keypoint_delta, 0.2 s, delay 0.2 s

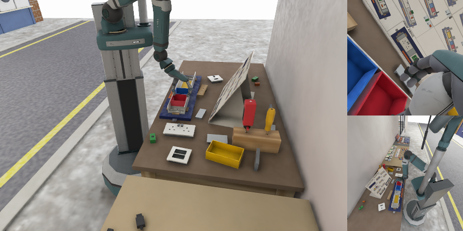R 25 598 1150, -3 98 -21, 96 -3 -28, 63, tips 16 7 124, 24 86 125, 6 85 125. Base. Camera 688, -2 54 84, 100 3 0

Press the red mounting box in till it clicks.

R509499481519507529503501510t500501500i500499500m500500500 B500500500
